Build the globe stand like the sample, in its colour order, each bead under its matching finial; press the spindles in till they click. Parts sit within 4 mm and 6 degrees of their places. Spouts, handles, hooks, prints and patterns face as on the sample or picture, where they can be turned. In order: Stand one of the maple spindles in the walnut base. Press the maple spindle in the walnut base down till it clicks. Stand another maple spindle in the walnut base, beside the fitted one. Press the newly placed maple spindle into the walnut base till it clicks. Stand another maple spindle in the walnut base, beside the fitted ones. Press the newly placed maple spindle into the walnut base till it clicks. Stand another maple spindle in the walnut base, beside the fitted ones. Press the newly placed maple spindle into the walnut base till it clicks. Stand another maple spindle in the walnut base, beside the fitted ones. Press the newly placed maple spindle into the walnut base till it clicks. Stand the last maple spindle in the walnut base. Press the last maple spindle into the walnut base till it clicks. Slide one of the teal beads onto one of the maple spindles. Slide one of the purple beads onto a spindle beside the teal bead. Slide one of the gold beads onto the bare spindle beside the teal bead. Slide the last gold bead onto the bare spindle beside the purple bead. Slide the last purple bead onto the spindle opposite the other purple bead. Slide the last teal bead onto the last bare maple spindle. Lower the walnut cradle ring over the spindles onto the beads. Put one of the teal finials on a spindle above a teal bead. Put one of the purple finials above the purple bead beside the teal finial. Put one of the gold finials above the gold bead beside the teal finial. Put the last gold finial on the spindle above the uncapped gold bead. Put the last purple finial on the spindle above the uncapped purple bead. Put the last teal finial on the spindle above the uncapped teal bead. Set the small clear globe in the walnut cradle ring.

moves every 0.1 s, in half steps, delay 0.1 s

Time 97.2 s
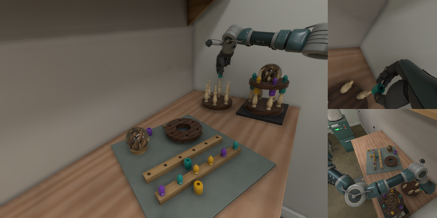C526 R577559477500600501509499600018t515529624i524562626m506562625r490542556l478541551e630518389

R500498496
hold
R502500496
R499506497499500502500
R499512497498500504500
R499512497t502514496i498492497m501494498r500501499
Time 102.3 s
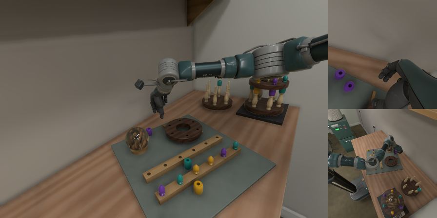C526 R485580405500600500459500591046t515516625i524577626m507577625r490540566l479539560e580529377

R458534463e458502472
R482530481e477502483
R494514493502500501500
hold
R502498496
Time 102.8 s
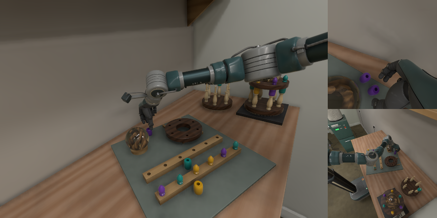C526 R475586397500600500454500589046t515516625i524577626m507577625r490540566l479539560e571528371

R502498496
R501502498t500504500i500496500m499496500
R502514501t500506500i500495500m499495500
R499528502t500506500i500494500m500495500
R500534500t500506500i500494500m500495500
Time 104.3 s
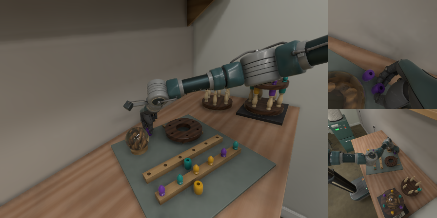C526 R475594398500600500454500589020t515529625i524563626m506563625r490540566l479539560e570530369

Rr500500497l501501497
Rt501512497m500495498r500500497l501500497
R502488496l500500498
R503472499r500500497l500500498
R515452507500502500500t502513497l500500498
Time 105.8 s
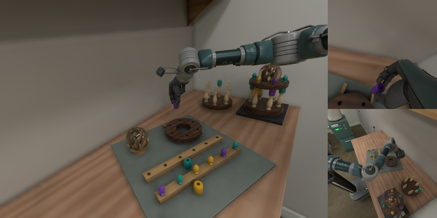C526 R510572419499600501471499596018t515530625i524563626m506563625r490542556l478542551e602521388

R597464553500514500500
R597464553501514498500
R598464556501514498500
R597464553500514500500
R597464553500514500500
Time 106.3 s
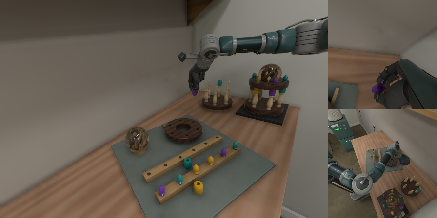C526 R535564434499600501483499599018t515530625i524563626m506563625r490542556l478542551e622514391

R597464553502514501500
R596464555502514501500
R598464554500514500500
R598464554500514500500
R597464553502516501500
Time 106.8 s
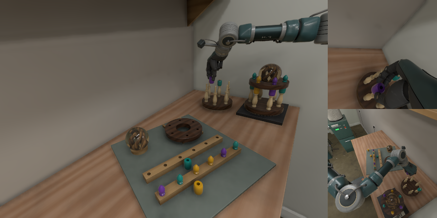C526 R559555448498600501495499600018t515530625i524563626m506563625r490542556l478542551e638508390

R597466553502518501500
R587484549500516500500
R576512541501510498500
R554538527501506498500
R529548513
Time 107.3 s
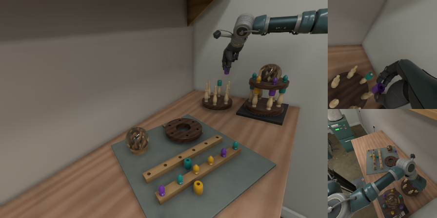C526 R581551462498600501508499600018t515530625i524563626m506563625r490542556l478542551e648504387

R510540502
hold
hold
hold
hold
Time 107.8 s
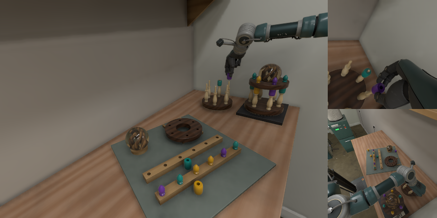C526 R585559464499600502509498600018t515530625i524563626m506563625r490542556l478542551e650505386

hold
R502500496
R500508496499500502500
R502514496i498490498m501495499r500501500
R502516496497500501500
R502514496
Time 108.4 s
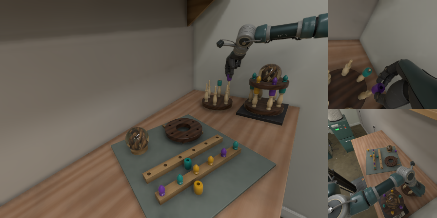C526 R585560464498600501509499600018t515530625i524563626m506563625r490543556l478542551e650505386

R500514496
R500514496
R500518496
R500520496
R502522496
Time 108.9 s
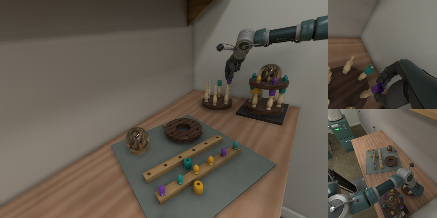C526 R585565464498600500509500600018t515530625i524563626m507563626r490543556l478542551e649506386

R502520496
R502520496
R499520497
R499514497t503515496i498490496
hold
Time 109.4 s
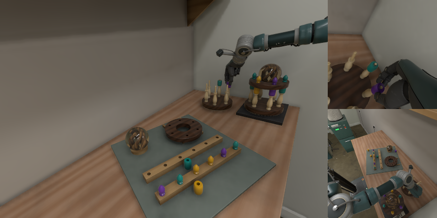C526 R585571464498600500509500600018t515530625i524563626m507563626r490543556l478542551e649507386

R502498496
hold
hold
hold
R500500496t502512497i498492498m500496498
Rt501504499i499497499m500499499
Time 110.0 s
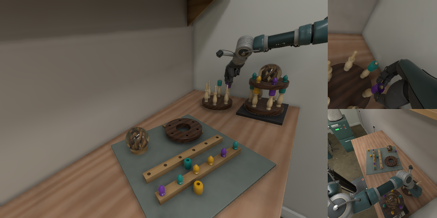C526 R585571464498600500509500600018t516530625i524563626m507563626r490543556l478542551e648508386

R500502496t500499500i500501500m500501500
R501498498t500499500i500501500m500501500
R501480498t500498500i500502500m500502500
R498456495t500498500i500502500m500503500
R491430481t500495499i500506499m500506500r500499501l500499501
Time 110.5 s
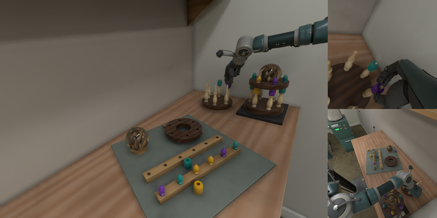C526 R585570464498600500509500600022t516527625i524565626m507564625r490543556l478542551e648508386

R484420464500498500500t499491499i500510499m500510500r500498504
R477440454500486500500t499490500i499511500m500511500r500499503l501498505
R473472448500474500500r500499507l501499504
R468500437500464500500t500497500r500499505l501498504
R461510422500460500500r500499505l500500504
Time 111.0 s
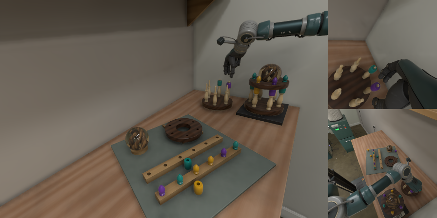C526 R581557456498600500500500600045t515517625i524577626m507577625r490541561l479540555e653503385

R454516408500458500500l500500504
R450516402500458500500l500500502
R449518401500456500500l500500501
R449518401500458500500
R450520402500458500500
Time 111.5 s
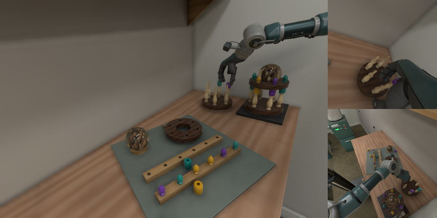C526 R570560435498600500465499594046t515516624i523578626m507578625r490540566l478539559e658502383

R450518402500458500500
R450518404500458500500
R448518403500458500500
R449518401500458500500
R450518402500458500500e478512510
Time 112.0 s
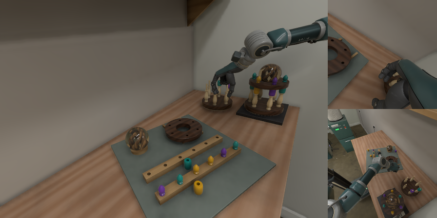C526 R557565411499600500434499575046t515516624i523578626m507578625r490540566l478539559e656504383

R450518402500458500500
R451516405500458500500
R455516411499458502500
R458514419500458500500
R463514423500458500500
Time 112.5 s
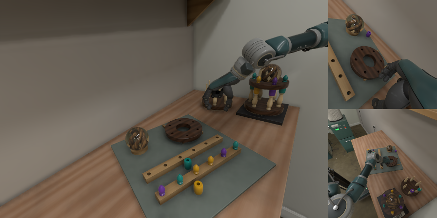C526 R545570387499600500411499546046t515516624i523578626m507578625r490540566l478539559e649509386

R465512427500458500500
R467512432500458500500
R466512431500460500500
R459516417500464500500
R451518400500468500500
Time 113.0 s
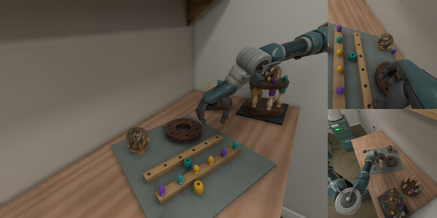C526 R537574370499600500401499511046t515516624i523578626m507578625r490540566l478539559e640514388

R447520390500468500500e421536505
R448520388500466500500
R448520388500464500500
R450520389500462500500
R455518398500460500500
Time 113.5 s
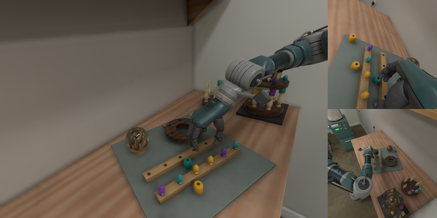C526 R524579344500600500402500482046t515516624i523578626m507578625r490540566l478539559e620524388

R460518411500462500500
R472526436499474502500
R484532462499488502500
R497524483500496500500
R499508493
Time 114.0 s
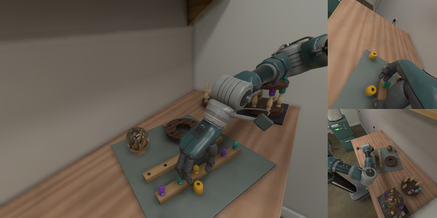C526 R516585325500600500410500457046t515516624i523578626m507578625r490540566l478539559e604530384

hold
hold
R499514497t500505500i500494500m499495500
R498530499
R501540498i500494500m500495500
R501536498t500504500i500494500m500495500
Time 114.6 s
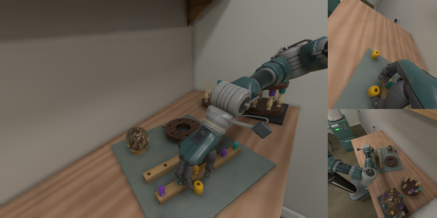C526 R515589325500600500410500457039t515520624i523573626m506574625r490540566l478539559e603532383

R501522498t500504500i500494500m500495500
Rt500504500i500494500m500495500
Rt500504500i500494500m500495500
Rt500504500i500494500m500495500
Rt500504500i500494500m500495500
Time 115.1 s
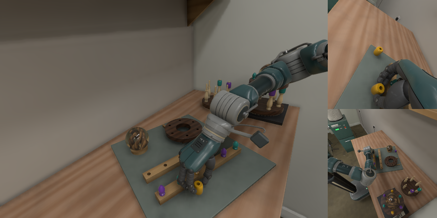C526 R515594325500600500410500457025t515525624i523564626m506567625r490540566l478539559e603534382

Rt499500500i500498500m500495500
Ri500499499m500495500
Rm500494500
Rt501507499i500495499m500499499
Rt501513498i499493499m500498498r500500498l501500498
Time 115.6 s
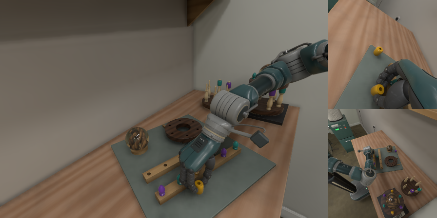C526 R515594325500600500410500457021t515525625i524561625m506560626r490540566l478539559e603534382

Rt501511498i499495499m500499498r500500497
R501490498t501511497i499494498m500496498l501501497
R501474498i499493498r500500497
R501446503r500500497l501500498
R505420509t502511498r500500497l500500498
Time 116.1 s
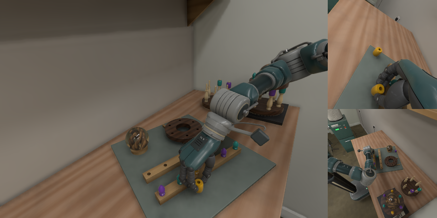C526 R515592325500600500410500457019t514527624i524560626m506561625r490540562l479540556e603533383

R510404527r500500497l500500498
R518402548t502512497l500500498
R521418560501506498500i498492497r500501497l500501498
R519444559500518500500t502514497m499495498l500501498
R516468551500530500500i498491497m499494498
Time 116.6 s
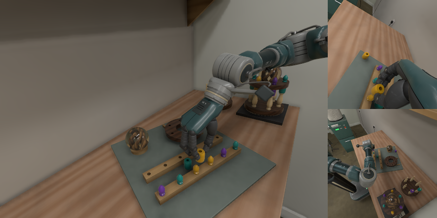C526 R518570334500600500409500458018t515527624i524560626m506561625r491540558l479540553e609521389

R516480547500538500500t502514496r499501499l500501499
R517484554501542498500m500495498l500501499
R525488571501542498500
R530488589500542500500r500502499
R532488598502542501500
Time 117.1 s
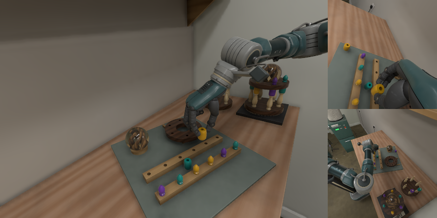C526 R522565349500600500401500488018t515527624i524560626m506561625r490542557l478542551e620517390

R533488601502542501500
R533488601503542499500
R533488601501542498500
R533488601500540500500
R534488604500542500500
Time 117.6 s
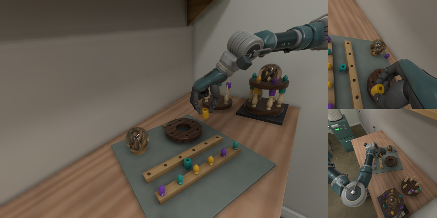C526 R530562375500600500403500525018t515527624i524560626m506561625r490543556l478542551e634512390

R534488604502542501500
R533488601503542499500
R533488601503542499500
R533486601500542500500
R535486602502542501500
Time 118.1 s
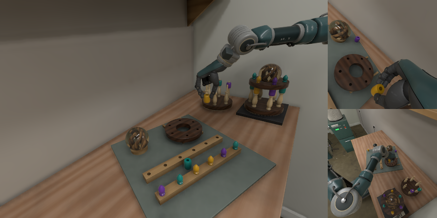C526 R538559401500600500418500558018t515527624i524560626m506561625r490543556l478542551e642508389

R533488601502540501500
R533488601503542499500e497490503
R533486601500542500500
R533486601500542500500
R533488601500542500500
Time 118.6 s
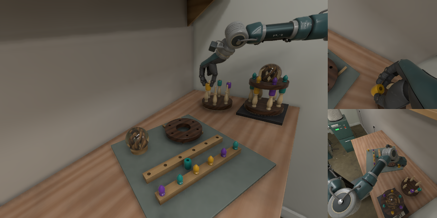C526 R546556428500600500444499583018t515527624i524560626m506561625r490543556l478542551e642506389

R533486601503542499500
R533486601503542499500i498490496
R533488601503542499500
R533488601502542501500
R534488599502542501500
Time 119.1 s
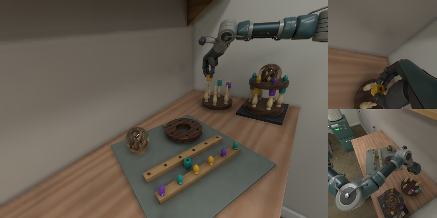C526 R554553455500600500478500597018t515527624i524560625m506560625r490543556l478542551e634507391

R530492589502538501500
R524500568503532499500
R515516544503522499500
R510534527
R508536512
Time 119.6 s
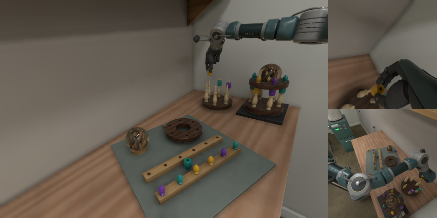C526 R561553475500600501507499600018t515527624i524560625m506560625r490543556l478542551e621507392

R504522502
hold
hold
hold
hold
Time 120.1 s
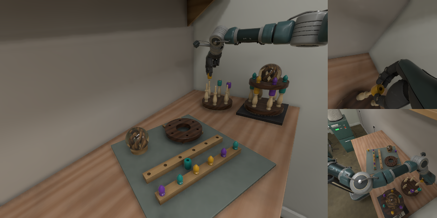C526 R561559477500600501508499600018t515527624i524560625m506560625r490543556l478542551e619509392

hold
hold
R502496496
hold
R500496496500502500500t502514497m500496499
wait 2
R500506496
R500512496501500503500
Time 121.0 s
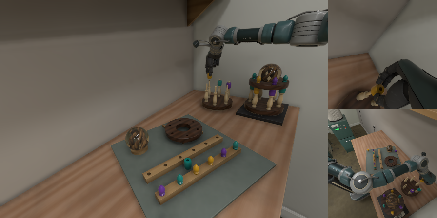C526 R561558477500600501509499600018t515527625i524560625m506560625r490543556l478542551e619509392

R501516494
R503512495
R502512496
R502514496
R500518496
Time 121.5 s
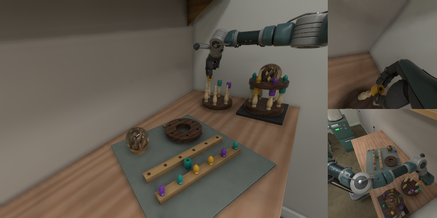C526 R561562477499600501509499600018t515527625i524560625m506560626r490543556l478542551e619510392

R500520496
R500522496
R500522496
R502520496
R502518496
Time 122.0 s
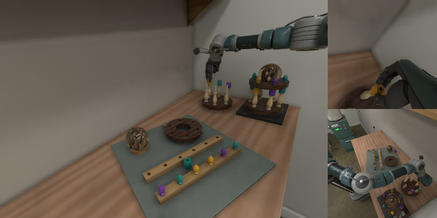C526 R561568477499600501509499600018t515527625i524560625m506560626r490543556l478542551e619512391

R502512496502500501500
hold
hold
hold
R500498496t501507498i499495498m500498499
